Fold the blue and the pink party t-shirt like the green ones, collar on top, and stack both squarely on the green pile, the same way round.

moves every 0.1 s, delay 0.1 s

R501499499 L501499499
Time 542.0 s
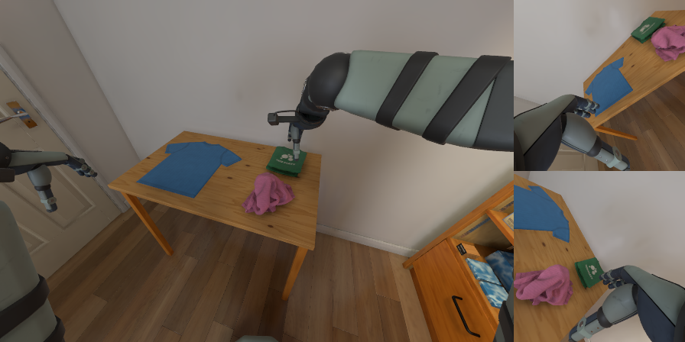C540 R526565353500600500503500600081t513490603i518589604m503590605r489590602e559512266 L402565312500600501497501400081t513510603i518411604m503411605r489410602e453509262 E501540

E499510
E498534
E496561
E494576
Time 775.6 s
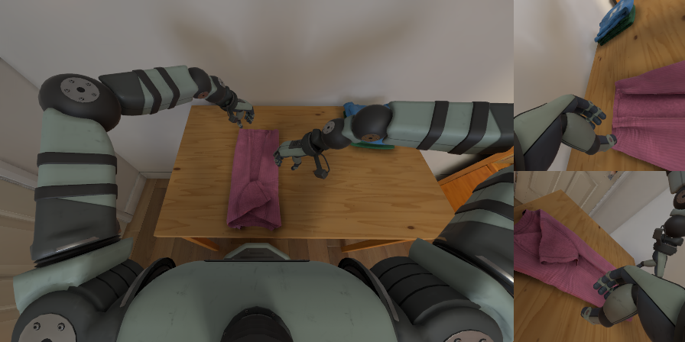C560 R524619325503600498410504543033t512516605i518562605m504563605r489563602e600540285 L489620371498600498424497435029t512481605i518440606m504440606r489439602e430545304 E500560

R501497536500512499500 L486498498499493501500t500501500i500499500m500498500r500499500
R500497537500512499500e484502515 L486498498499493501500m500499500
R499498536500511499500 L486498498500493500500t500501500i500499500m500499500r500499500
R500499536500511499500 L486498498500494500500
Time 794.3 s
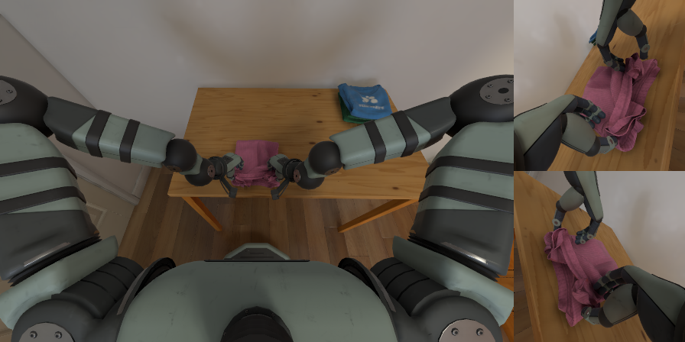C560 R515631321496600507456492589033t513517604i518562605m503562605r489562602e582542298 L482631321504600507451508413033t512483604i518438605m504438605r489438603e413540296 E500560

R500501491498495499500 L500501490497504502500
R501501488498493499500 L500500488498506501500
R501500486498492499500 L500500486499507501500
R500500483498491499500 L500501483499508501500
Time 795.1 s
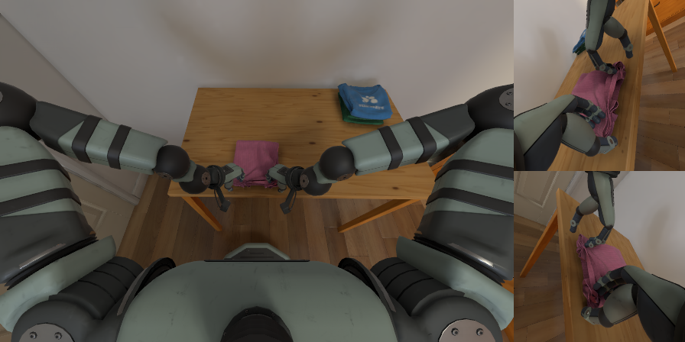C560 R516631310499600501436499577033t513517604i518562605m503562605r489562602e589544296 L481631310500600501435501424033t512483604i518438605m504438605r489438603e409541294 E500560

R504493495500491500500 L495493496499509500500
R508483500500492500500 L491483500499508500500
R513475503500492500500 L487475502500507500500
R514476504500494500500 L487475504500505500500
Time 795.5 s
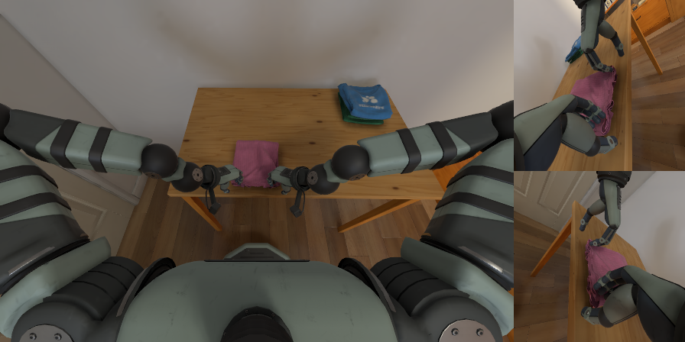C560 R518628308500600500426500567033t513517604i518562605m503562605r489562602e597544290 L479628308500600500426500433033t512483604i518438605m504438605r489438603e402541288 E500560

R512482506t500499500m500501500r500501500 L489481506499503500500t500501500i500499500
R510486511499502499500 L490487510499499501500
R508490515498504498500 L491490514499496501500
R508491518499505498500 L492491518499495501500
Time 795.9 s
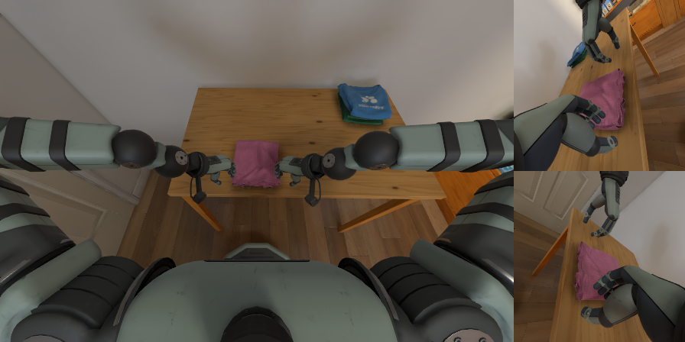C560 R523620312500600499423500564033t512516604i518562605m503562605r489563602e604542283 L474620311499600499423499436034t512484604i518437605m504438605r489438603e395538280 E500560

R507492520499505499500i500501500 L493492521499495501500m500499500r500499500
R507493523499505499500 L494493523499495501500
R507494526499505499500t500499500m500501500r500501500 L494494526499495501500
R505495528499504499500 L495495528499496502500
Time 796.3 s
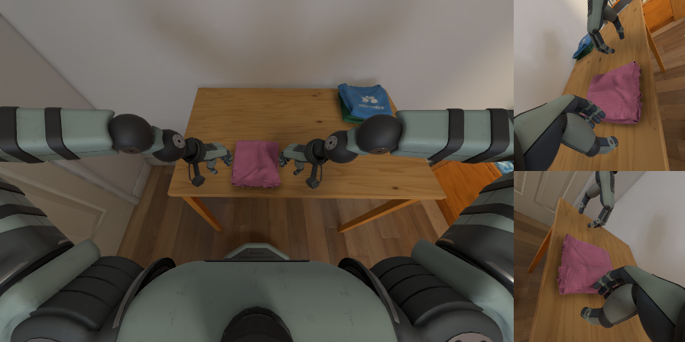C560 R526616320502600497428503569034t512516604i518563605m503563605r489563602e603540282 L471616320498600498428497431035t512484604i518437605m504437605r489437603e396537280 E500560

R504496528499504499500e492502509 L496496528499496502500
R504497528499504499500 L496497528499496501500
R504497528500504499500i500501500 L496497528499496500500t500501500i500499500r500499500
R503498528500503499500 L497498527500497501500e510504512
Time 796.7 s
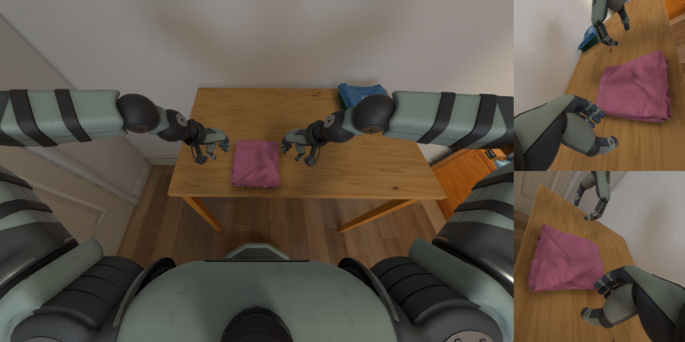C560 R529615333503600495433506574035t512515604i518563605m503564605r489564602e600539285 L469615333496600495433494426035t512484604i518437605m504437605r489437603e400535283 E500560

R502499525500503499500 L498499524500497501500
R501499515 L499500515
hold
hold
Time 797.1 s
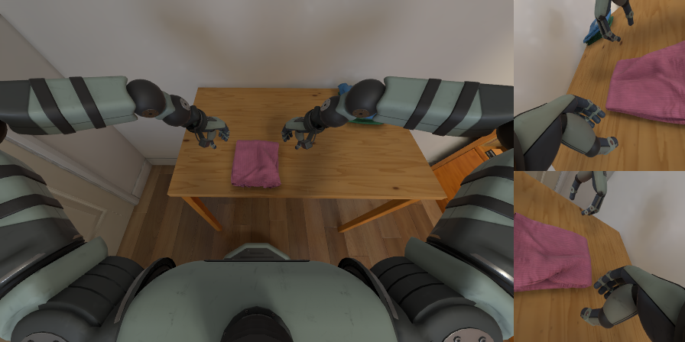C560 R530614343504600494436507576036t512515604i518564605m503564605r489564602e596539288 L468614343495600494436493424036t512485604i518436605m504437605r489436603e404536287 E500560

R500499498
L500499499
hold
R500500500 L500500500
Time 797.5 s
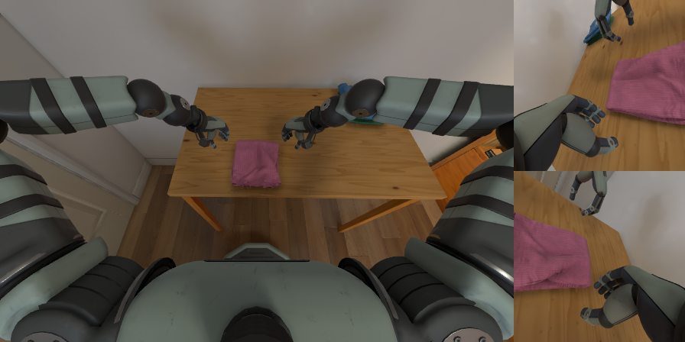C560 R530614343504600495436507576036t512515604i518564605m503564605r489564602e596539289 L468614343495600495436493424036t512485604i518436605m504437605r489436603e404536287 E500560

R500500500 L499500500
R500500500
hold
hold
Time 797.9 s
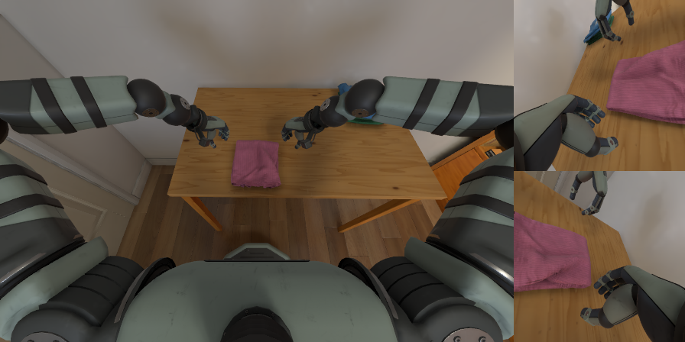C560 R530614343504600495436507576036t512515604i518564605m503564605r489564602e596539289 L468614343495600495436493424036t512485604i518436605m504437605r489436603e404536287 E500560

R496501504499503500500 L505501505500498500500
R492502510499505499500 L510502512499496501500
R489504513499507499500 L512504516499495501500
R489505514499508499500 L513506517499495501500
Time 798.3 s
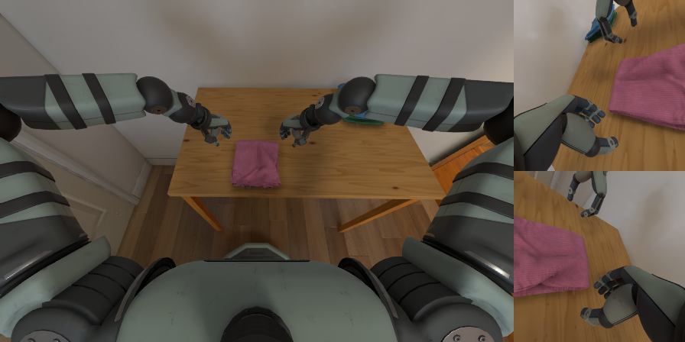C560 R527615347505600493440508579036t512515604i518564605m503564605r489564602e593539291 L471615347495600493439492421036t512485604i518436605m504437605r489436603e407536290 E500560

R488507513499508499500 L513507516499494501500
R488508513499509499500 L513507515499494501500
R488509512499509500500 L513508514499494501500
R488509511499509500500 L513510512499494500500
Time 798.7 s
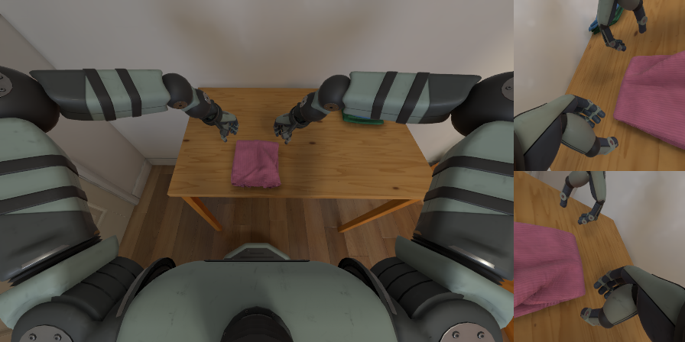C560 R522619352505599491451511586036t512515604i518564605m503564605r489564602e584539296 L476618354494599491446489417036t512485604i518436605m504437605r489436603e416537296 E500560

R489510509499508499500 L512511510499494500500
R489511507499507499500 L510511508500495501500
R490512506500505500500 L509512506500497501500
R492513504500503500500 L508513504500498500500
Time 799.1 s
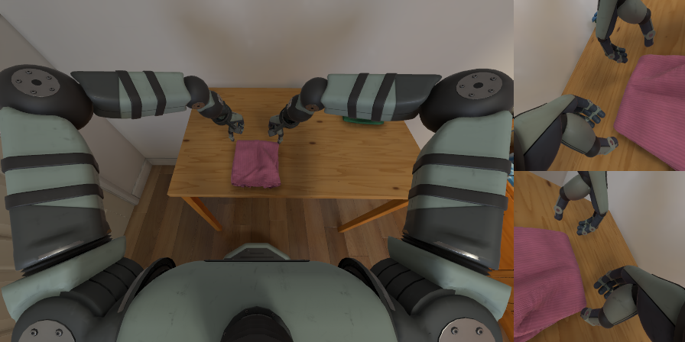C560 R517624356505599488461513591036t512515604i518564605m503564605r489564602e575542301 L481623358494599489453488413036t512485604i518436605m504437605r489436603e425540300 E500560

R494512503500503500500 L507512503500498500500
R495511502 L505511502
R496506500501501500500 L503506500
L501502499
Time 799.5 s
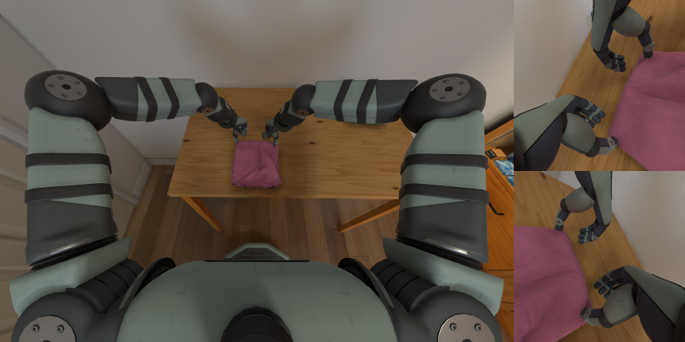C560 R515629358504599488464513592036t512515604i518564605m503564605r489564602e571545303 L484629360494599489455487412036t512485604i518436605m504437605r489436603e429543303 E500560

hold
hold
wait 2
R501499499
hold
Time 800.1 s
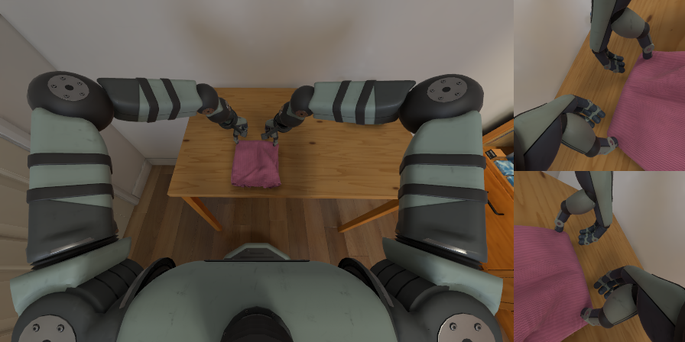C560 R515629358504599489464512593036t512515604i518564605m503564605r489564602e570545304 L484629360494599489454487412036t512485604i518436605m504437605r489436603e429544303 E500560

hold
hold
R501501499e502506502 L501501498
R502503499 L502502498
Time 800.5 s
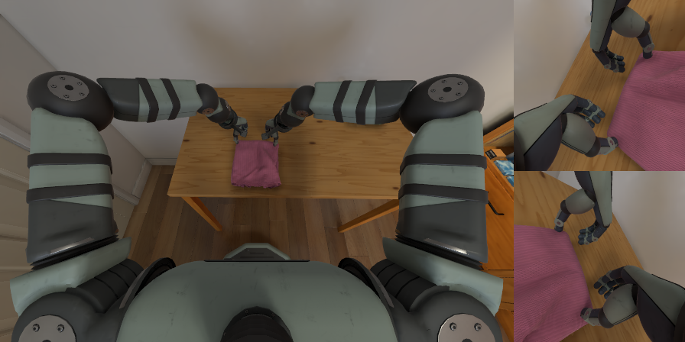C560 R515629358504599489464512593036t512515604i518564605m503564605r489564602e571545304 L484629360494599489454487412036t512485604i518436605m504437605r489436603e429544303 E500560

R503504499 L503504498500499500500
R503504499 L503505498
R503505499 L503505498
R502506499 L502506498
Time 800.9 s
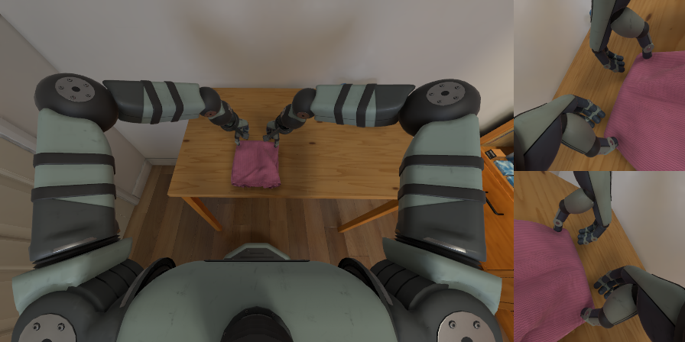C560 R516631358504599489464512593036t512515604i518564605m503564605r489564602e572547304 L485631359494599489455487412036t512485604i518436605m504437605r489436603e430545304 E500560

R501506499 L501506498
R501506499 L500506499
R500506499 L500505499
R500506499 L500505499
